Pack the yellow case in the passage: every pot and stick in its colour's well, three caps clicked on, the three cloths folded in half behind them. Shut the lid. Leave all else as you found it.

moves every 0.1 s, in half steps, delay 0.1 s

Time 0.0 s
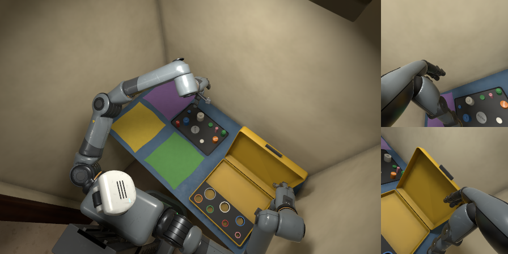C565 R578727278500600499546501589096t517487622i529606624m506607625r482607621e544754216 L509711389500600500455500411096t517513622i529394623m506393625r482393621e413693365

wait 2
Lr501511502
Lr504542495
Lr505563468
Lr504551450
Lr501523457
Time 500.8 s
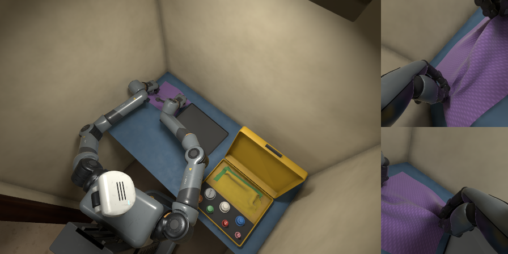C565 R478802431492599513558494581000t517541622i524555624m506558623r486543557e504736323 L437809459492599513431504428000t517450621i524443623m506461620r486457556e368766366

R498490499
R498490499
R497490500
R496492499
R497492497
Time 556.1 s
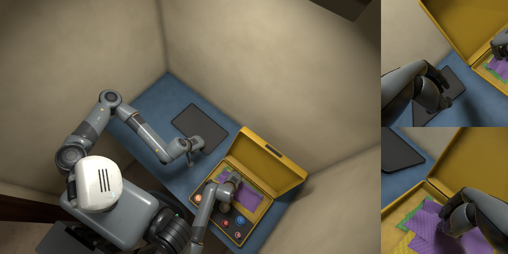C565 R551804314504600505563494577007t517535624i525559625m506558625r487540567e489760215 L506770345500600500423500436018t517471623i525436625m506436625r487460567e410706377

R512500511503500497500
R511498512
R511496512504500498500
R511496512505500497500
R512498511504500495500
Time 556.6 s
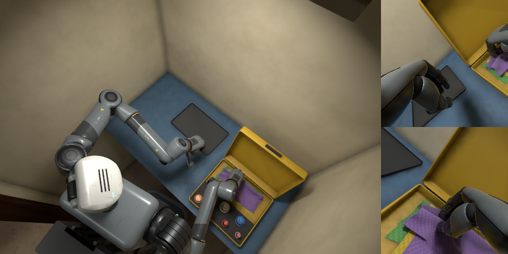C565 R554803317506600508563490577007t517535624i525559625m506558625r487540567e492761218 L506770345500600500423500436018t517471623i525436625m506436625r487460567e410706377

R512498511503500497500
R511496512503500497500
R509492511503500497500
R508490507504500498500
R505486504
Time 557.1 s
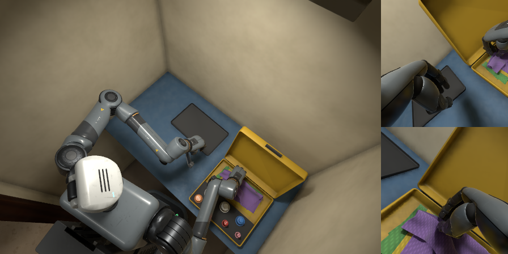C565 R557802320509599510563487577007t517535624i525559625m506558625r487540567e493762219 L506770345500600500423500436018t517471623i525436625m506436625r487460567e410706377

R502484501501500498500
R500482500
R500482500
R500484500
R499488502
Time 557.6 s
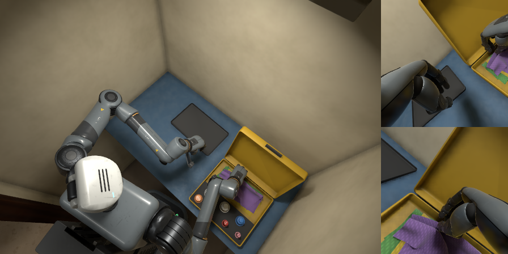C565 R557798320509599511563486577007t517535624i525559625m506558625r487540567e494761219 L506770345500600500423500436018t517471623i525436625m506436625r487460567e410706377

R499492502
hold
hold
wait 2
R501498493
R505494486499500502500
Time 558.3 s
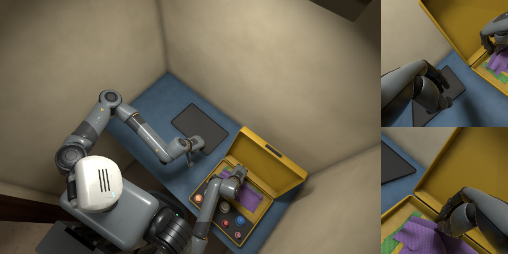C565 R557796321509599511563486577007t517535624i525559625m506558625r487540567e494761219 L506770345500600500423500436018t517471623i525436625m506436625r487460567e410706377

R507488477
R511482470497500503500
R513480464496500502500
R516478461496500502500
R516478461497500503500
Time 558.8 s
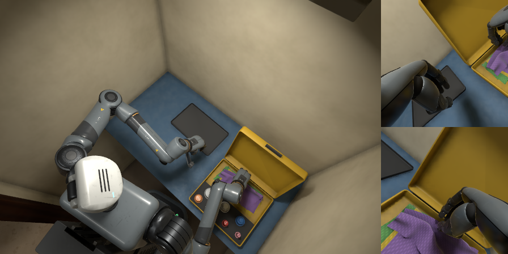C565 R560792313508599509563488577007t517535624i525559625m506558625r487540567e495759215 L506770345500600500423500436018t517471623i525436625m506436625r487460567e410706377

R516478461497500503500
R516480461495500503500
R515478462
R515480462497500503500
R513482467497500503500
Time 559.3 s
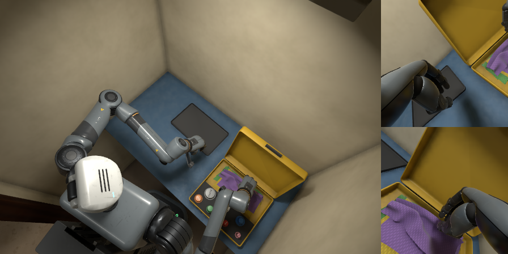C565 R564786301505600506563493577007t517535624i525559625m506558625r487540567e498753206 L506770345500600500423500436018t517471623i525436625m506436625r487460567e410706377

R510486474
R506490484499500502500
R502496491
hold
hold
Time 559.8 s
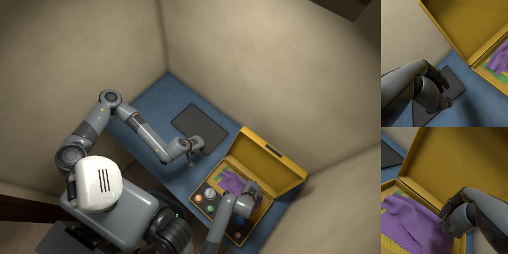C565 R566784297503600505563494577007t517535624i525559625m506558625r487540567e498751204 L506770345500600500423500436018t517471623i525436625m506436625r487460567e410706377

hold
R496502505497500500500
R492506509496500502500
R485510517495500503500
R477514523495500506500
R473516527493500508500
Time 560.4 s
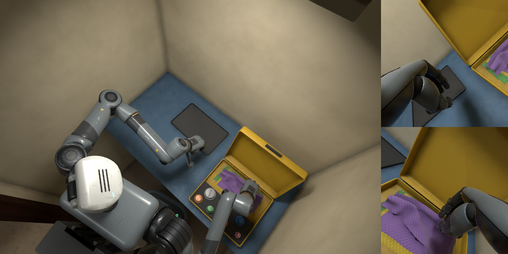C565 R564785299502600502564497577007t517535624i525559625m506558625r487540567e499752205 L506770345500600500423500436018t517471623i525436625m506436625r487460567e410706377

R471518527492500506500
R472518529492500506500
R472518529491500508500
R471520527491500508500
R471520527491500508500
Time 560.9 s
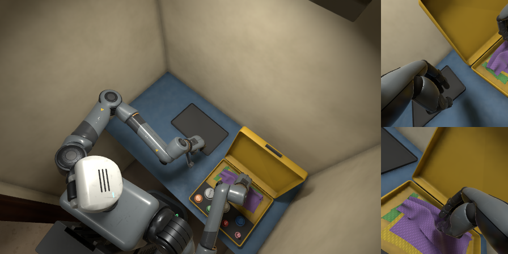C565 R557790306496600494564507577007t517535624i525559625m506558625r487540567e502756211 L506770345500600500423500436018t517471623i525436625m506436625r487460567e410706377

R473522527492500506500
R475522526495500506500
R475524523496500505500
R479522518497500503500
R484518512497500503500
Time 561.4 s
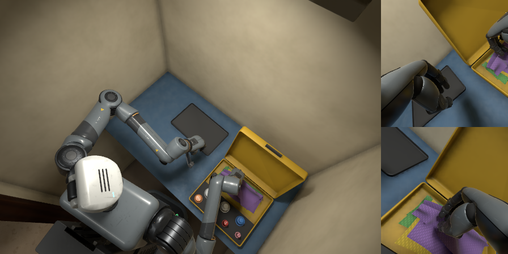C565 R549796313490599488563515576007t517535624i525559625m506558625r487540567e504759218 L506770345500600500423500436018t517471623i525436625m506436625r487460567e410706377

R488514508
hold
hold
hold
R500504500
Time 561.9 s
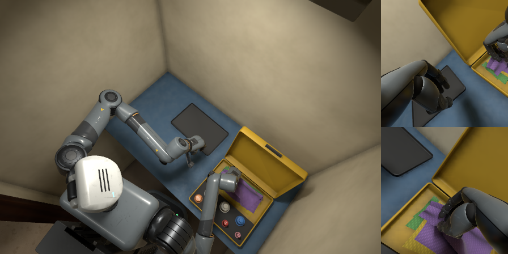C565 R547799315489599487563517576007t517535624i525559625m506558625r487540567e503759220 L506770345500600500423500436018t517471623i525436625m506436625r487460567e410706377

R500508500
R500512500
R500512500
R500514500
R500514500
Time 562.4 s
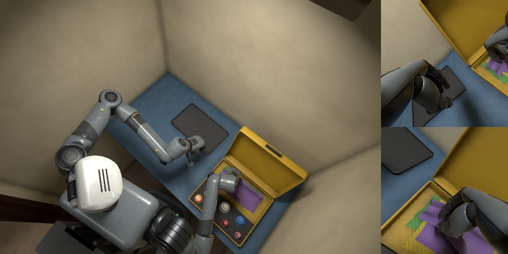C565 R547802315489599487563517576007t517535624i525559625m506558625r487540567e503760220 L506770345500600500423500436018t517471623i525436625m506436625r487460567e410706377

R498512499
R497510495499500502500
R497508492
R495506490497500500500
R494504489496500502500
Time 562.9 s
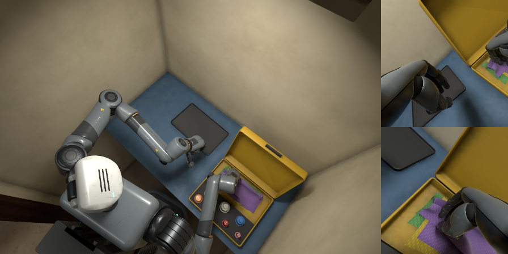C565 R546805313489598486563518576007t517535624i525559625m506558625r487540567e502759219 L506770345500600500423500436018t517471623i525436625m506436625r487460567e410706377

R492504488
R495502488499500502500
R494502489499500502500
R494502489499500502500
R492502488499500502500
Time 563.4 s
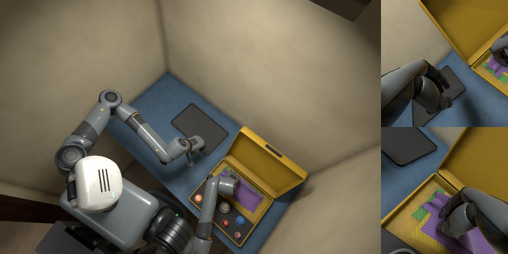C565 R544805310487598484562521575007t517535624i525559625m506558625r487540567e501759217 L506770345500600500423500436018t517471623i525436625m506436625r487460567e410706377

R495500488499500502500
R495500488499500502500
R495502488499500502500
R495502488499500502500
R494502489499500502500
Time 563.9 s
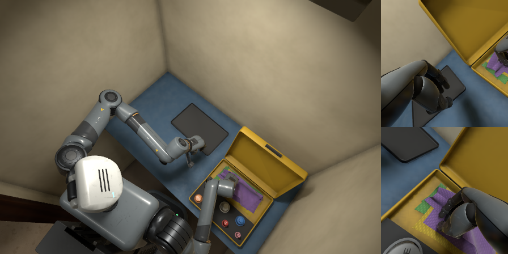C565 R543806307486597483562522575007t517535624i525559625m506558625r487540567e499758214 L506770345500600500423500436018t517471623i525436625m506436625r487460567e410706377

R494500489
R494500489497500500500
R495502490
R497502495499500502500
hold
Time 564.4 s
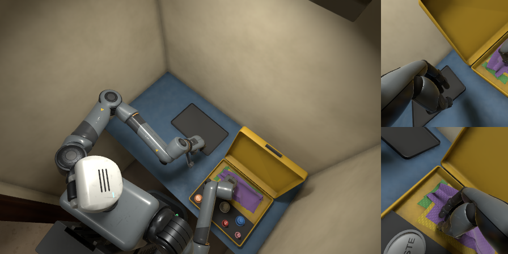C565 R541806304485597481562524575007t517535624i525559625m506558625r487540567e498757212 L506770345500600500423500436018t517471623i525436625m506436625r487460567e410706377

hold
R500496500
R500492500
R500488503
R499482504
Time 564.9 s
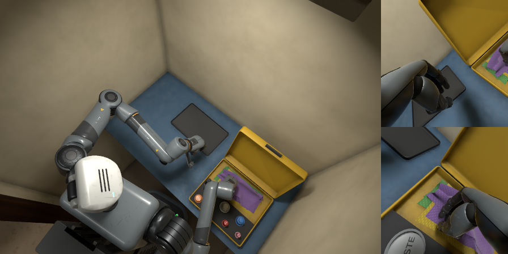C565 R541805304485597481562524575007t517535624i525559625m506558625r487540567e498757212 L506770345500600500423500436018t517471623i525436625m506436625r487460567e410706377

R499480507
R501482511
R501488517
R500492521
R500496521
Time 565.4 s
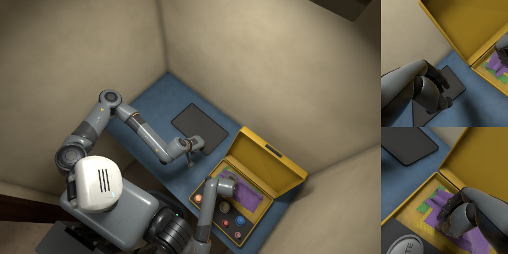C565 R541801307485597481562524575007t517535624i525559625m506558625r487540567e500758215 L506770345500600500423500436018t517471623i525436625m506436625r487460567e410706377

R501498523
R501498523
R501498520
R501498514
R499500510
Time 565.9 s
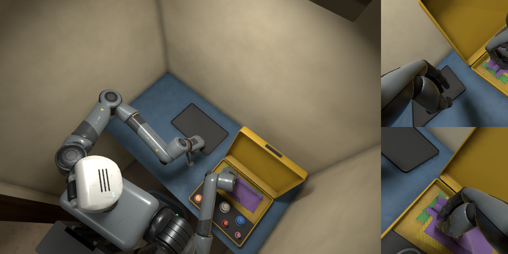C565 R542800313485597481562524575007t517535624i525559625m506558625r487540567e503760220 L506770345500600500423500436018t517471623i525436625m506436625r487460567e410706377

hold
hold
R500498500
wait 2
R501502498
R500504497
R501506496
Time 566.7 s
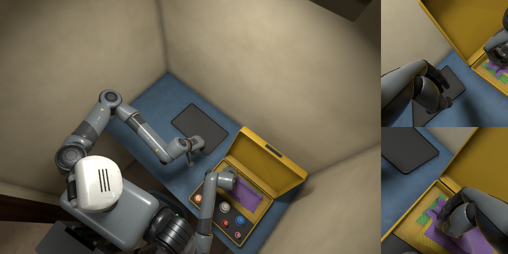C565 R542800314485597481562524575007t517535624i525559625m506558625r487540567e503760221 L506770345500600500423500436018t517471623i525436625m506436625r487460567e410706377

R501508496
R501510496
R501510496
R500510497
R500510497
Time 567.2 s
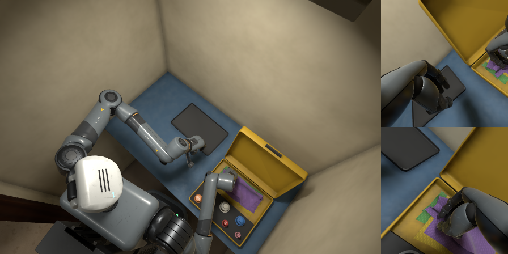C565 R542803313485597481562524575007t517535624i525559625m506558625r487540567e502760220 L506770345500600500423500436018t517471623i525436625m506436625r487460567e410706377

R498512499
R500512500
R500510500
R500510500
R500508500
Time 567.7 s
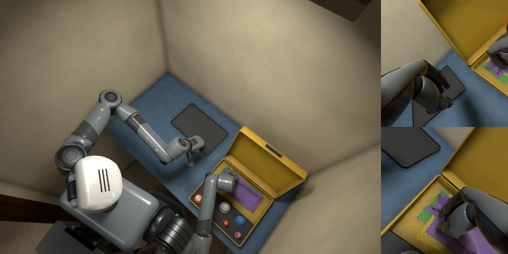C565 R542806312485597481562524575007t517535624i525559625m506558625r487540567e502760220 L506770345500600500423500436018t517471623i525436625m506436625r487460567e410706377

R500506500
Rm500501500
hold
Ri500501500
Rm500501500
hold
R498502496500500500500
R498502493501500498500
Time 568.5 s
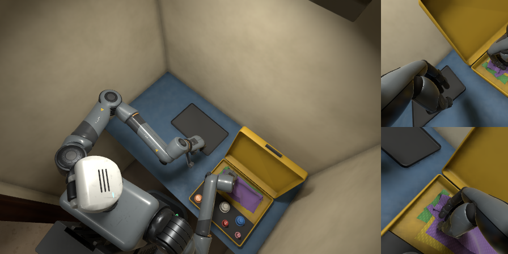C565 R542806312485597482562524575006t517535623i524558624m506558624r487540567e501760219 L506770345500600500423500436018t517471623i525436625m506436625r487460567e410706377

R498502493i500502500
R497502492501500498500
R497502492503500497500
R497500492
R497500492503500500500
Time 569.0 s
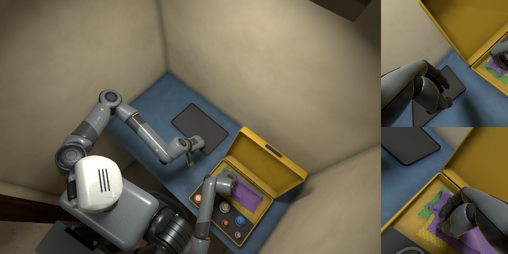C565 R541807311487598483562521575008t517535623i525560624m506559624r487540567e500759217 L506770345500600500423500436018t517471623i525436625m506436625r487460567e410706377

R497502492504500498500
R497502492503500497500i500499500
R497500492
R497500492501500498500
R498502493i500499500
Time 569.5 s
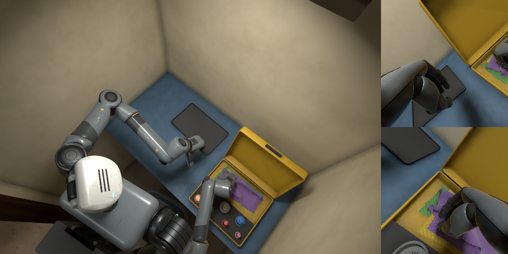C565 R541806308489598486563518576007t517535623i525559624m506559624r487540567e497758214 L506770345500600500423500436018t517471623i525436625m506436625r487460567e410706377

R498502496501500498500
hold
Ri500499500
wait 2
R500500497
R498500496499500502500
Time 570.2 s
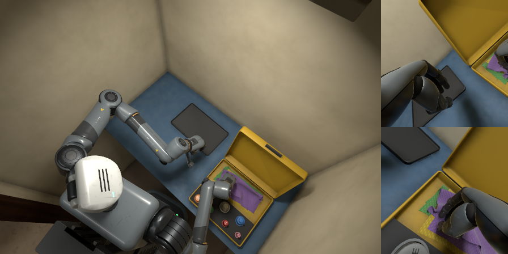C565 R540807308489599487563517576007t517535623i525559625m506559624r487540567e496758213 L506770345500600500423500436018t517471623i525436625m506436625r487460567e410706377

R498500493
R498500493499500502500
R497502492499500502500
R497502492499500502500
R497500492499500502500
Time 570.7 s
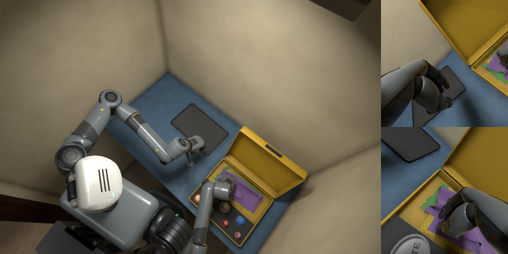C565 R540807306488598486562519576007t517535623i525558625m506559624r487540567e496757212 L506770345500600500423500436018t517471623i525436625m506436625r487460567e410706377

R498500493497500503500
R498500493
R498500493497500500500
R497500492497500500500i500500501
R498500493
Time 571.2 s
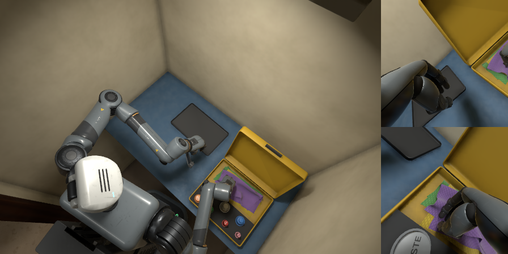C565 R539807304487598484562521575007t517535623i525558625m506559624r487540567e496757211 L506770345500600500423500436018t517471623i525436625m506436625r487460567e410706377

R498500493499500502500
hold
R500502497i500500499
hold
R498500499i500501499
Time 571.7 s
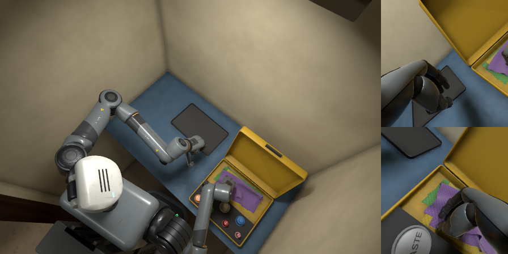C565 R539807303486598483562522575007t517535623i524558625m506559624r487540567e496756210 L506770345500600500423500436018t517471623i525436625m506436625r487460567e410706377

hold
hold
R500494500
R500484500
R502472501
R503462500
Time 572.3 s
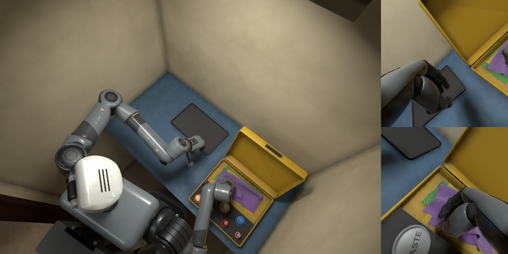C565 R539804303486598483562522575007t517535623i525559624m506559624r487540567e496756210 L506770345500600500423500436018t517471623i525436625m506436625r487460567e410706377

R508458497501500498500
R517456493503500497500e515490489
R521458489505500497500
R526460486507500495500
R526464486507500495500
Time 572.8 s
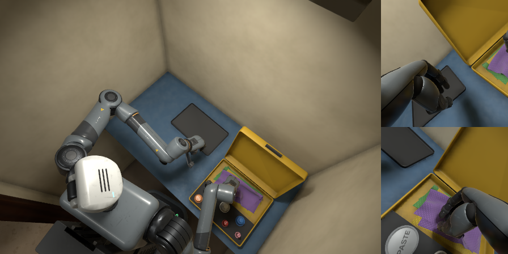C565 R542793301488598486563518576007t517535623i525559624m506559624r487540567e498754208 L506770345500600500423500436018t517471623i525436625m506436625r487460567e410706377

R527462487505500494500
R527462487505500494500
R529464485507500495500
R530466484507500495500
R530468484505500494500
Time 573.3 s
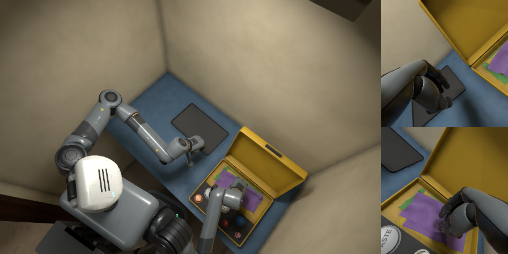C565 R551783297493599492563510577007t517535623i525559624m506559624r487540567e499751204 L506770345500600500423500436018t517471623i525436625m506436625r487460567e410706377

R531470482505500494500
R534472479504500495500
R535474478504500498500
R535476478504500498500
R535476478504500495500
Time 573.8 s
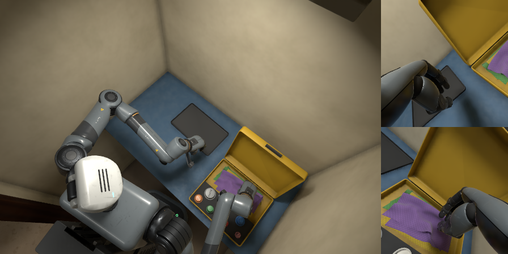C565 R560775292497600497564505577007t517535623i525559624m506559624r487540567e500749202 L506770345500600500423500436018t517471623i525436625m506436625r487460567e410706377

R534474479504500495500
R533476481504500495500
R531478482
R523484486503500497500
R515488492
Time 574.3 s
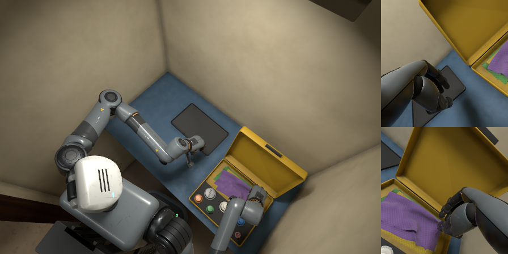C565 R569770287500600500563500577007t517535623i525559624m506559624r487540567e502747200 L506770345500600500423500436018t517471623i525436625m506436625r487460567e410706377

R507494495
hold
hold
hold
R500498500 L500496500
R500490500e500490500 L500488500e501490498
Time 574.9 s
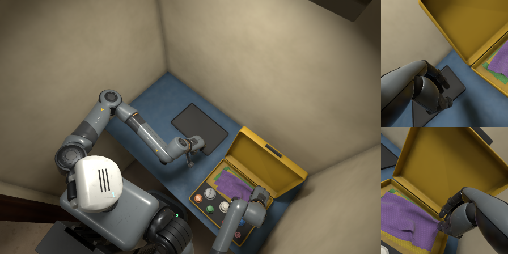C565 R570769287500600500564500577007t517535623i525559624m506559624r487540567e502747200 L506770345500600500423500436018t517471623i525436625m506436625r487460567e410706377

R500478500e500476500 L500478500e501478498
R500466500e500464500 L500468500e501466498
R500458500e501460498 L498458499e500458500
R500448500e504456501 L500448500e500454500
R500446500e504456501 L500446500e500452500
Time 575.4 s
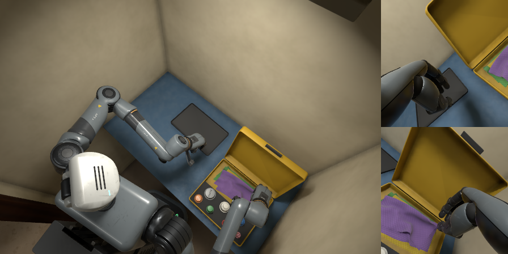C565 R570759287500600500564500577007t517535623i525559624m506559624r487540567e503738200 L506760345500600500423500436018t517471623i525436625m506436625r487460567e410697377

R499450502e503456500 L500452500e500454500
R497456500e500458500 L500458500e500458500
R498458499e500458500 L500460500e500460500
R500460500e500458500 L500460500e500460500
R500460500e500458500 L498460499e500458500
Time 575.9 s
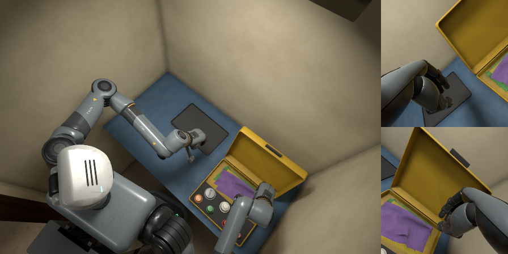C565 R570748287500600500564500577007t517535623i525559624m506559624r487540567e503729200 L506749345500600500423500436018t517471623i525436625m506436625r487460567e410687377

R500458500e500458500 L498458499e500458500
R500460500e499458502 L499458502e500458500
R500458500e500458500 L499456502e500458500
R500460500e500458500 L500460500e500460500
R500458500e500458500 L500460500e501458498
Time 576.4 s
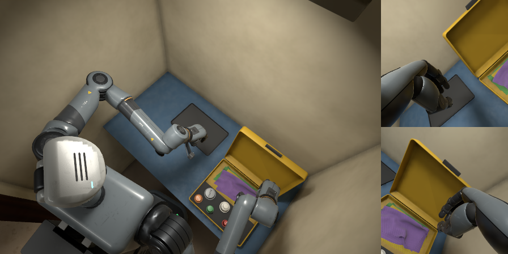C565 R570736287500600500564500577007t517535623i525559624m506559624r487540567e503715200 L506736345500600500423500436018t517471623i525436625m506436625r487460567e410673377

R500458500e500458500 L500460500e500458500
R500456500e500458500 L500456500e500458500
R500458500e500458500 L500456500e500458500
R498460499e497458500 L500460500e500458500
R498466499e496458499 L500466500e501460498
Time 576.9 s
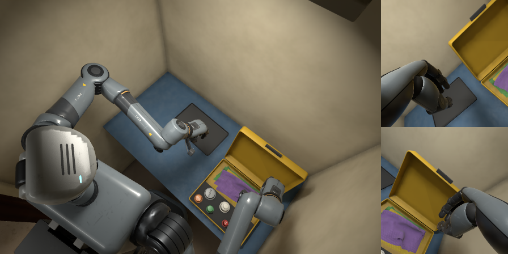C565 R570725287500600500564500577007t517535623i525559624m506559624r487540567e503706200 L506726345500600500423500436018t517471623i525436625m506436625r487460567e410664377

R500478500e494468500 L498478499e501470498
R500490500e497484500 L500490500
hold
hold
hold
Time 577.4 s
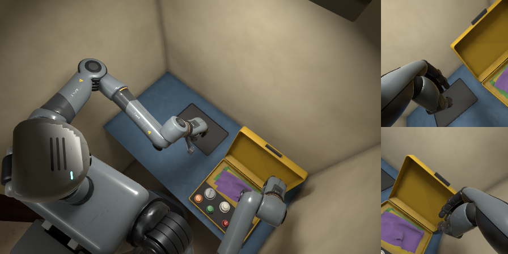C565 R570722287500600500564500577007t517535623i525559624m506559624r487540567e502700200 L506723345500600500423500436018t517471623i525436625m506436625r487460567e410658376

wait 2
Rt500496501i500505502m500501501
Rt500484503i502519504m500511503r500499510
Rt500467502i503533502m500526503r500506532
Rt500461498i503536498m500539500r498537551
Rt500468495i503528495r495562542
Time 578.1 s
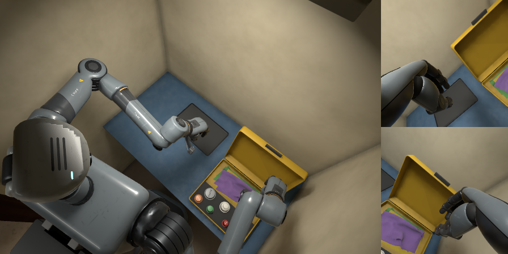C565 R570722287500600500564500577053t517512627i527585628m506577628r487541590e502700200 L506723345500600500423500436018t517471623i525436625m506436625r487460567e410658377

Rm500520497r496551521
Rm500511498r497532501
Rr499514498
hold
hold
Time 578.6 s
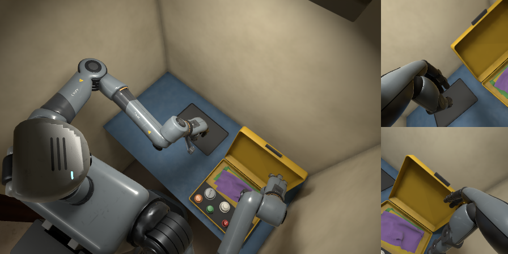C565 R570722287500600500564500577096t516488622i529606623m506606625r482604622e502700200 L506722345500600500423500436018t517471623i525436625m506436625r487460567e410658377

hold
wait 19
R502498507t500510502i499492502m500497500r500497500
R504494514499500502500t500516502i499486502m500491500r501491500
R507490522497500503500t500517502i499485501m500489500r501489500
R510488530497502503500t500513501i499489500m500489500r501489500
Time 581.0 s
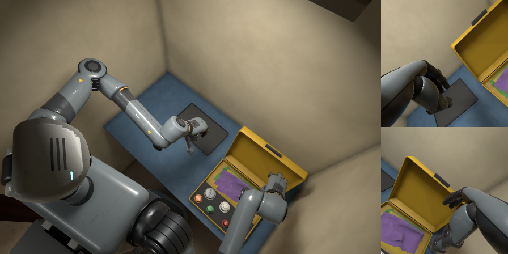C565 R571720289499600499564501577078t516501624i528593625m506599625r483598621e506700202 L506722345500600500423500436018t517471623i525436625m506436625r487460567e410658377

R514484542496502505500t500505500i499490500m500489500r501489500
R515482550493502505500t500505500i500496500m500488500r501489500
R516478554493502505500i500496500m500495500r500496500
R518478556495502503500t500503500m500495500r500495500
R519480560495502506500t501506500i500496500m500499500
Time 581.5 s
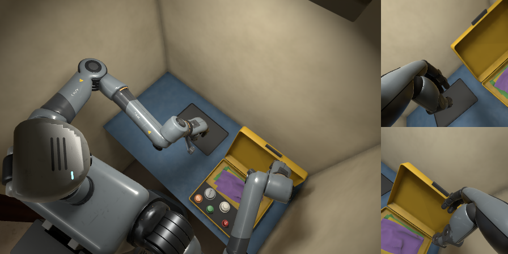C565 R575716302495600494565508576058t517510624i527584625m506586625r484586621e522699213 L506722345500600500423500436018t517471623i525436625m506436625r487460567e410658377

R519484560495502506500t500500499i500499500m500498500r500498500
R522490559493502505500t500504500i500497500m500497500r500499500
R525498559493502505500t500498500i500501500m500499500
R528506559495502506500
R528512556493502508500
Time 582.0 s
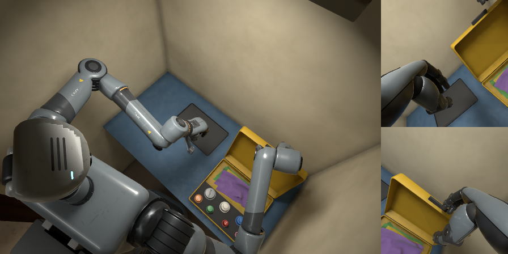C565 R580714316490599488566515574054t517512624i527582625m506583625r484583621e533697227 L506722345500600500423500436018t517471623i525436625m506436625r487460567e410658377

R528516553493502508500
R526516549495502506500
R522514541496502502500
R516512533496502502500
R511508523 L498498499
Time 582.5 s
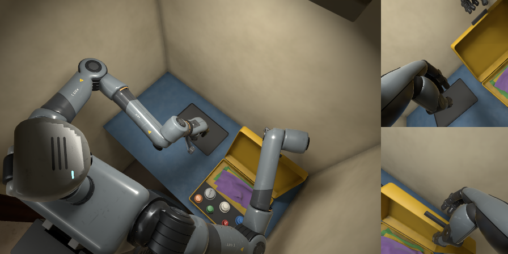C565 R587718329484597482566524571056t517511624i527583625m506583625r484583621e541694242 L506723345500600500423500436018t517471623i525436625m506436625r487460567e410658377

R507504514
R502502507500500500500
hold
R500500500
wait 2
R498504499
